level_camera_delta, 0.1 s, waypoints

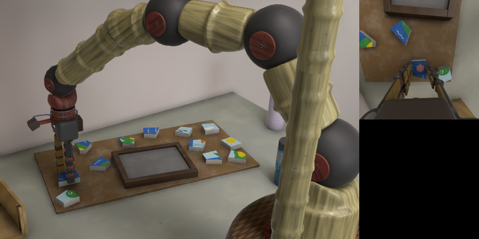R -283 801 1183, -1 100 1, 45 1 -89, 43. Camera 851, 2 47 88, 100 -4 0

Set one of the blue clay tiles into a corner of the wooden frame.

R503477500500501500495
